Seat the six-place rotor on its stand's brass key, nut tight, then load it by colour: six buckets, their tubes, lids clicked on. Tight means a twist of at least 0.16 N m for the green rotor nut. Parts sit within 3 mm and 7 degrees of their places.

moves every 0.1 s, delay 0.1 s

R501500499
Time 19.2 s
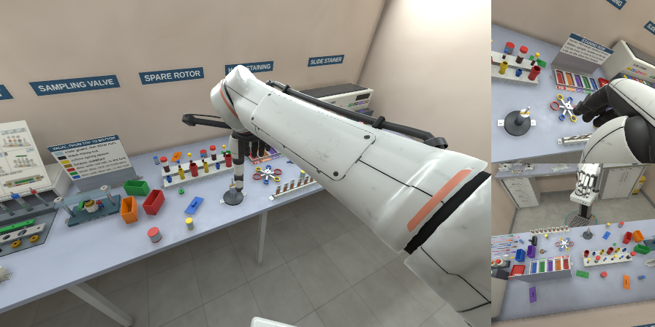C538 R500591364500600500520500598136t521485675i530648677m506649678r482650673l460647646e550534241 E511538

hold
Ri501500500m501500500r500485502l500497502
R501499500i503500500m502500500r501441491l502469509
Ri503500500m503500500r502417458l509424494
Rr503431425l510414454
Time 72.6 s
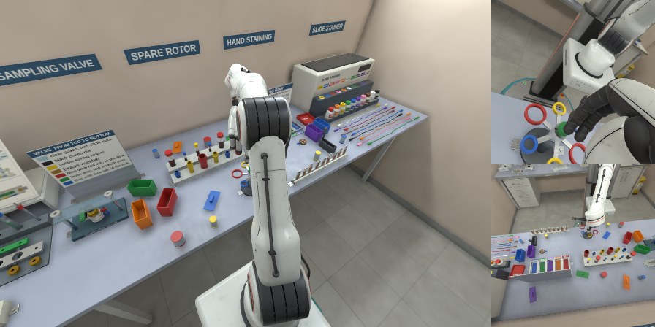C545 R503632401500600500519500402049t521531677i534601678m509602678r486557593l469556585e508552333 E468545

R495502515501482500500
R495503515501482500500
R495502515501482500500
R495503516501482499500
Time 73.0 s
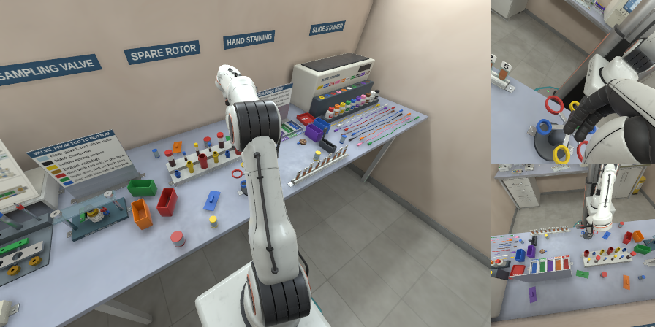C545 R501633408499600499545500411049t521531677i534601678m509602678r486557594l469556585e504556336 E468545

R495502515501482499500
R495503515501482500500
R496502516501482500500
R496502515501482500500
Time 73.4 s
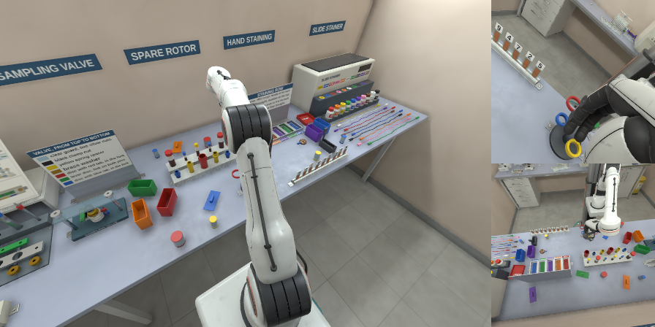C545 R498635416500600499568500426049t521531677i534601678m509602678r486557594l469556585e500559338 E468545

R495502515501483500500
R495502515501483500500
R495503516501482500500
R496503515501482501500
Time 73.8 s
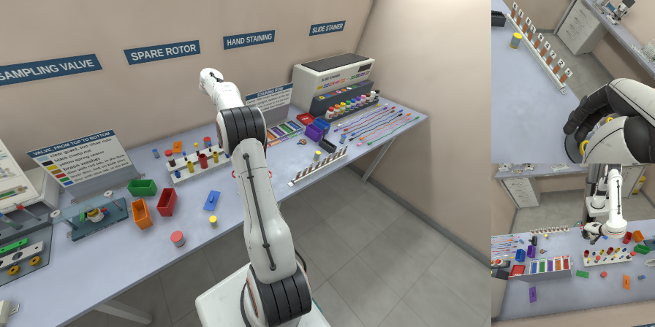C545 R496636423500600499585499447049t521531677i534601678m509602678r486557594l469556585e497561339 E468545

R495503515501482501500
R495502515502482500500
R495502515502482500500
R496502515501482500500
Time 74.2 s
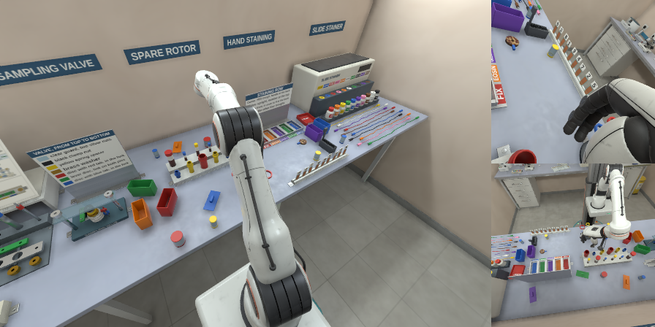C545 R494638430500600499596500473049t521531677i534602678m509602678r486557594l469556585e495561338 E468545

R496502515501482500500
R496503515501482501500
R496502514502483501500
R496502513502485501500
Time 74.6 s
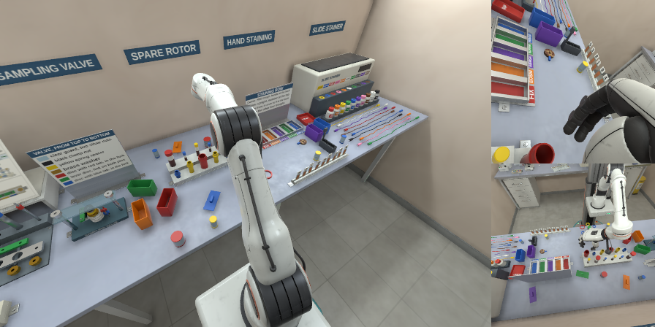C545 R492639437500600498600500500049t521531677i534602678m509602678r486557594l469556585e494560337 E468545

R497501510501488500500
R498501506501492500500
R499501502501496501500
hold
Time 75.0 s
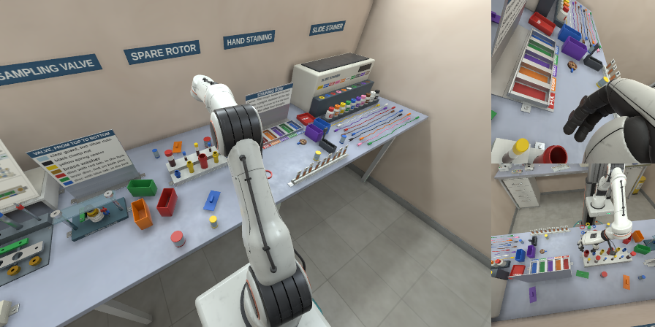C545 R491641442500600499598500519049t521531677i534602678m509602678r486557594l469556585e495559336 E468545

hold
R501499499
R501503499501500500500
R500508498
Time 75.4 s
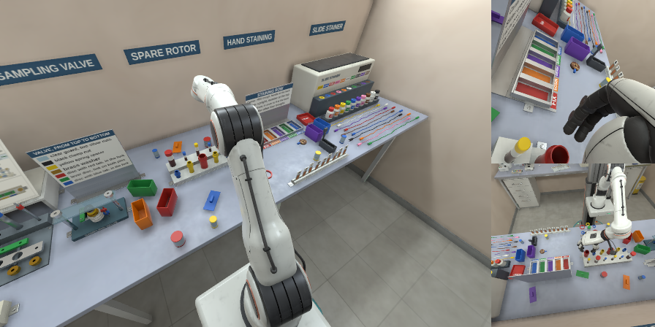C545 R491641442500600500598500520049t521531677i534602678m509602678r486557594l469556585e495558335 E468545

R500513498
R500516498501501500500
R501514499
R501510499
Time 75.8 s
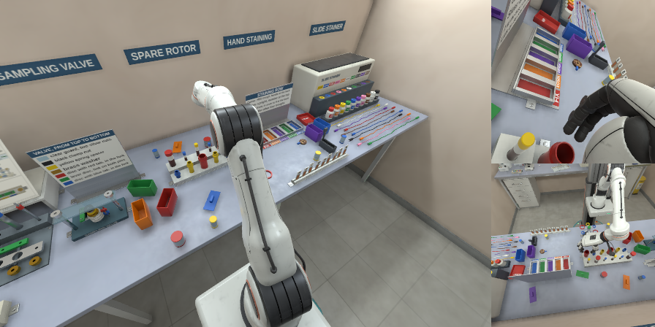C545 R491646442500600501598500519049t521531677i534602678m509602678r486557594l469556585e495558336 E468545

R501505499
hold
R500499499
hold
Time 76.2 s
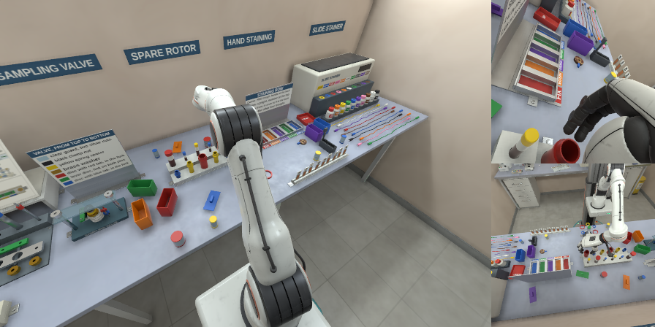C545 R491649442500600501598500519049t521531677i534602678m509602678r486557594l469556585e494559336 E468545

Rt500503500i500498500m500497500
Rt500506500i500496500m500495500
Ri500496500m500495500
Rt500505500i500496500m500495500
Rt500504500i500496500m500495500
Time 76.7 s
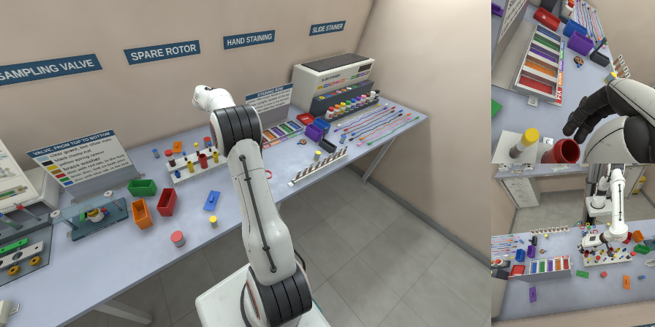C545 R491649442500600501598500519040t521536677i534598678m509598678r486557594l469556585e494559336 E468545

Rt500504500i500496500m500495500
Rt500505500i500496500m500495500
Rt500501500i500496500m500495500
Ri500496501m499500500
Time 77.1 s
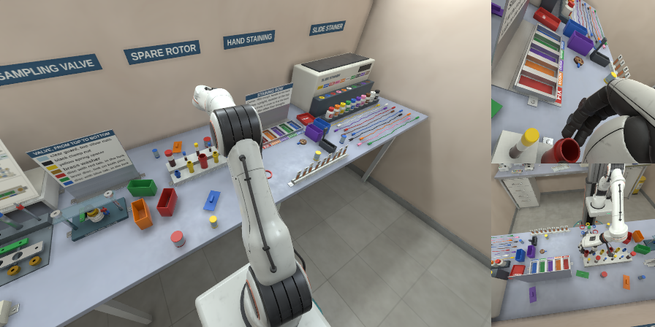C545 R491649442500600501598500519032t522540677i534593678m509592678r486557594l469556585e494559336 E468545

Rt500500499i500496500
Ri500494500
Rt500507499i499497499m500496499l501500499
Rt501518496i499494498m500491497r500501497l501500497
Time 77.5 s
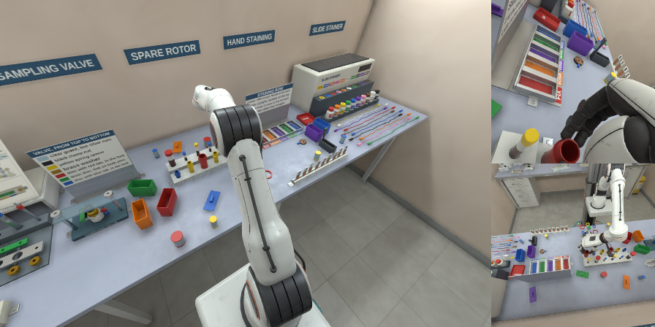C545 R491649442500600501598500519031t521538677i534590679m508592678r486557594l469556585e494559336 E468545

Rt502526493i498490496m500488496r500500496l501500496
R500498499t502523494r500500496
R500494499t502518495i498492497m500490496r500500496l501501496
R500487499r500500496
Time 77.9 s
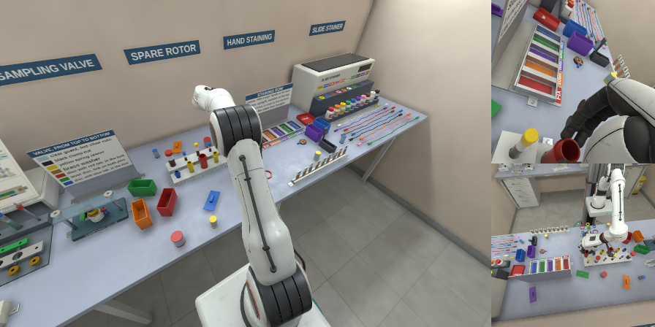C545 R491649442500600501598500519027t521542676i534589678m509591678r486557590l470556581e494559336 E468545

R502475500t502518495i498491497r500501496l501501497
R506464501500499500500r500501496l500501497
R518462501500497500500t502521494i498489497m500488495r499501496l500500497
R529464499500495500500t503523493i498488496m499487494r499501496l500501497
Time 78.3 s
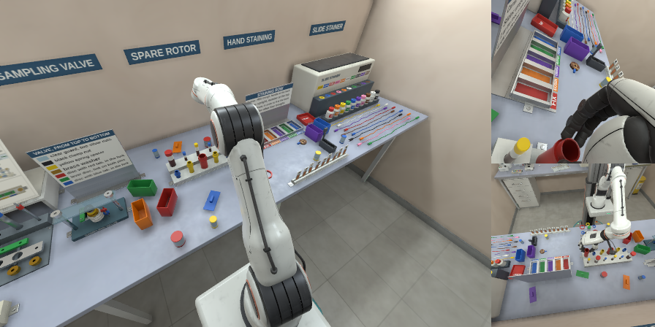C545 R492640442500600501598500520027t521542676i534590678m509591678r486558585l470558577e495557334 E468545

R532471486500491500500t503524493i498487496m499486494r499501497l500501497
R529476471500488500500r500502497
R524481460500486500500l500501498
R521484456500485500500
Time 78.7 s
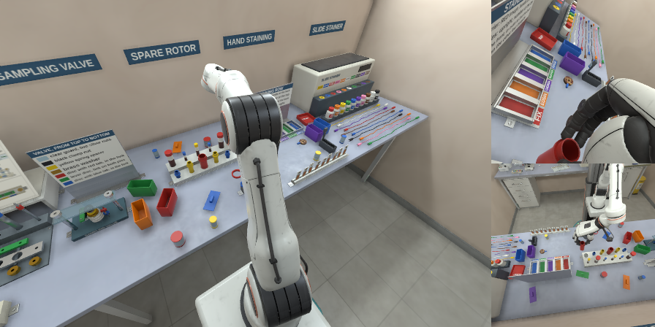C545 R504627436500600501595500532027t521542676i534590678m508591678r486559581l469559573e503546322 E468545

R519487454500485500500r499502499
R517488454500486499500
R516489454499486499500
R516490454499486500500
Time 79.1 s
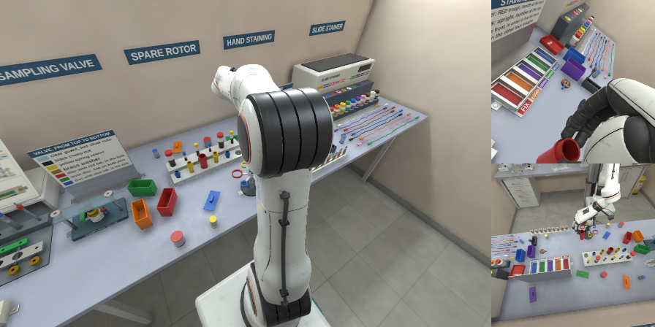C545 R512621417500600501585500553027t521542676i534590678m508591678r486561579l469560572e512534297 E468545

R517489453499485500500
R516490455499486500500
R514496460499488500500
R511503466500490500500
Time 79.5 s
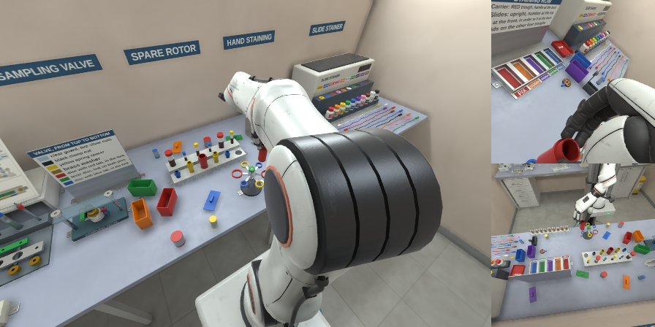C545 R519617397500600501570500571027t521542676i534590678m508591678r485561579l469560572e519531270 E468545

R507509479500493500500
R503510492
R501507500
hold
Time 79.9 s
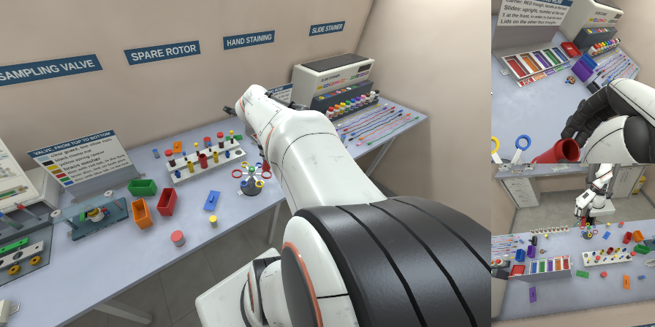C545 R523620388499600501562499578027t521542676i534590678m508591678r485561579l469560572e520533258 E468545

R500499500
R500499500499500500500
hold
R500500500
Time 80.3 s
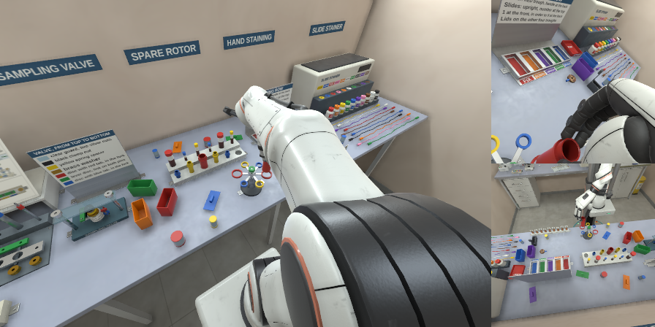C545 R523621388500600500562500578027t521542676i534590678m508591678r485561579l469560572e520533259 E468545

hold
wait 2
R500500501
hold
hold
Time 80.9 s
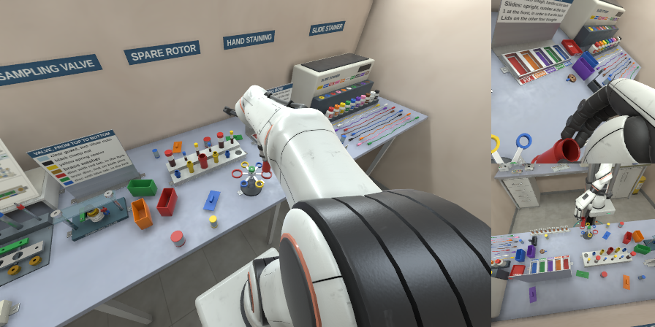C545 R523621388500600500562500578027t521542676i534590678m508591678r485561579l469560572e520533259 E468545

hold
R499502498501500498500
R499506498501500496500t502523493m500485493
R498509498500500496500
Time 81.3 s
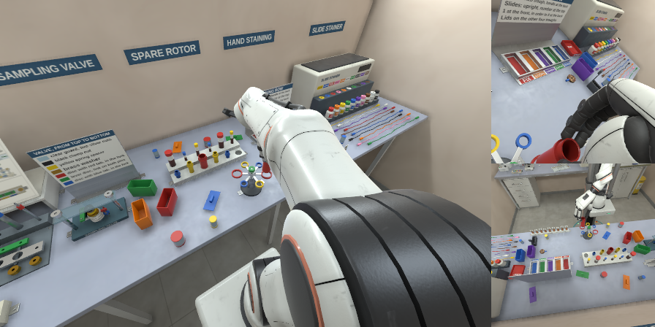C545 R522622387502600501562499578027t521542676i534590678m508591678r485561579l469560572e520533259 E468545

R499512498500500496500
R499513498
R500514499
R500519501
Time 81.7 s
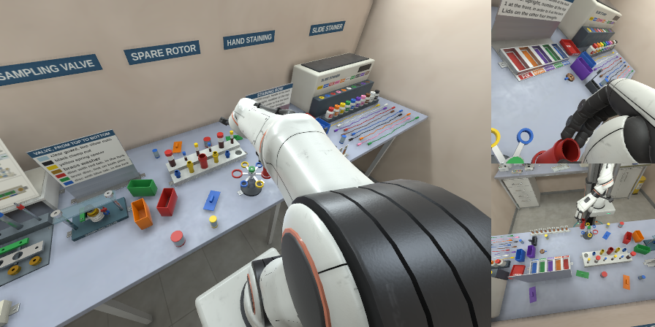C545 R522627387506600501562495578027t521542676i534589678m508591678r485561579l469560572e521532261 E468545

R500526502
R500529502
R501528502
R501520501
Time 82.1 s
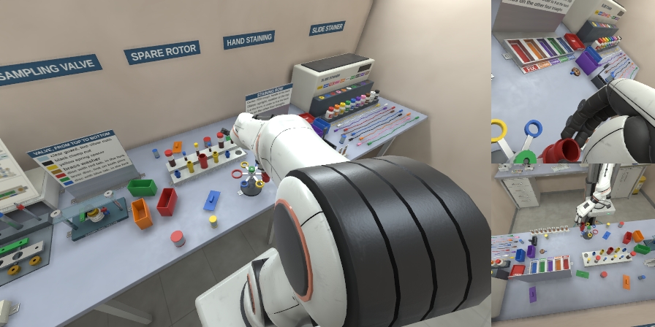C545 R522639388506600500562496578027t521542676i534589678m508591678r485561579l469560572e519532266 E468545

R500513500
hold
R500501500t502517496i499492498m500488495
Rt502516496
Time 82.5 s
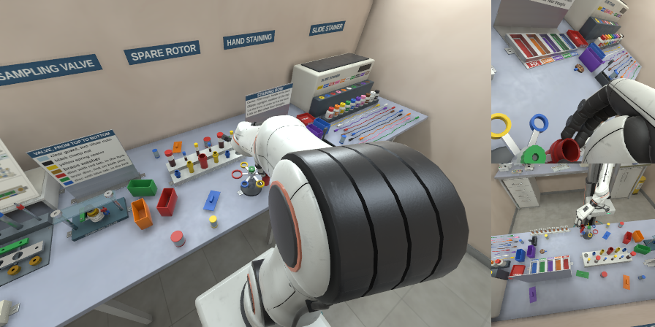C545 R522644388506600501562496578027t521542676i534589678m508591678r485561579l469560572e519531270 E468545

hold
Rt501512497i499494498m500491496
Rt500504499i499498499m500497499
R500499499t500499500i500501500m500501500
Rt500499500i500501500m500502500
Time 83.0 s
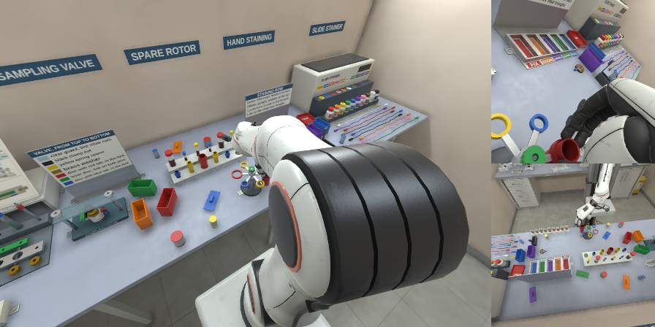C545 R522644388506600501562496578028t522541677i534590678m509591678r485561579l469560572e519531270 E468545

R501498500t500499500i500502500m500503500
R501493500t500498500i500502500m500503500
R499486500t500495500i500506500m500505500r500499502l500499502
R496475501t500491500i500509500m500508500
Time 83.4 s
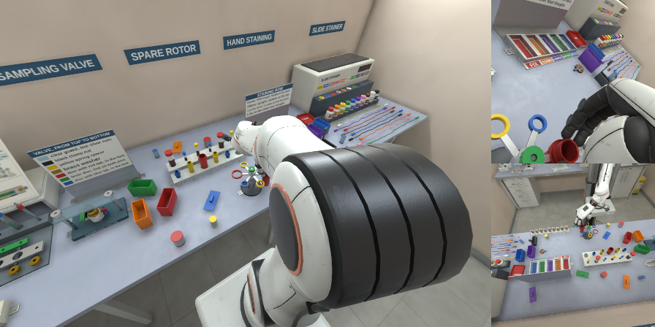C545 R522643388506600501562496578033t521539677i534592678m509594678r485561579l469560572e519531269 E468545

R491468504500499500500t500493500r500497508l501497507
R477476509499497500500r500498506l502496506
R462490515499495501500l501498507
R454501518499494501500r500500503l501499505
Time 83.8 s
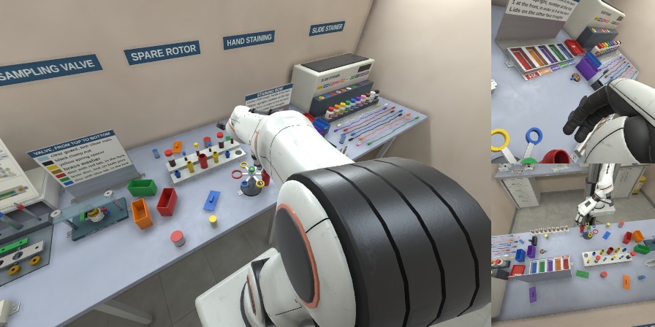C544 R517631390506600501561495579049t521531677i534601678m509602678r486558586l469556579e520532266 E468545

R453506518499493502500r500500503l500501504
R453508518500493502500r500500503l501500503
R454508518500493502500r500500503
R454507518500493502500r500500503
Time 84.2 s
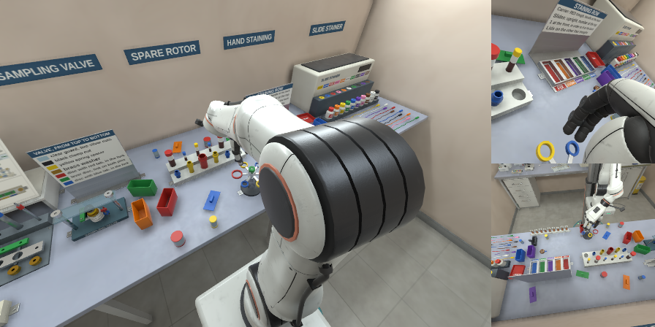C545 R497633398505600500553497585050t521531677i534601678m509602678r486558590l469556584e517531278 E468545

R454507518500494502500
R453507518500494502500r500499502
R454507517500493503500
R454507517500493503500
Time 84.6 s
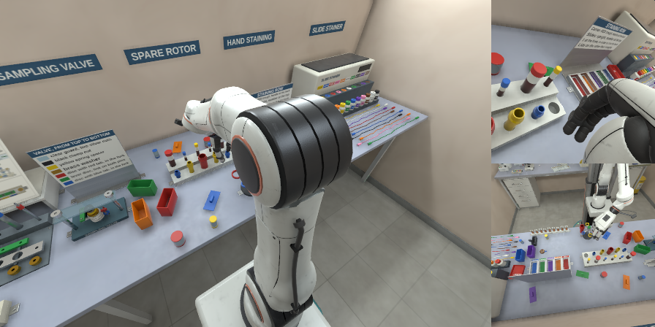C545 R477636405504600500545498589050t521531677i534601678m509602678r486557593l470555585e510532290 E468545

R454507518501493502500
R457507517501494502500
R464506514501495502500
R474503510501496502500
